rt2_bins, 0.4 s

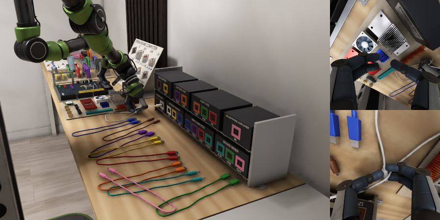R 487 134 787, 4 3 -100, -45 89 0, 3, tips 0 -11 128, 12 9 130, -12 10 130. L 417 321 882, -4 -3 -100, 63 -77 0, 21, tips 0 20 130, 12 -18 131, -12 -18 131. Base. Camera 47 -1114 1305, 40 85 -36, 90 -43 0

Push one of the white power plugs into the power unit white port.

0 125 126 127 128 128 128 210 128 110 134 128 145 132 128 145 132 128 128 128 128 128 128 212 128 128 128 128 128 128 128 128 128 128 128 128
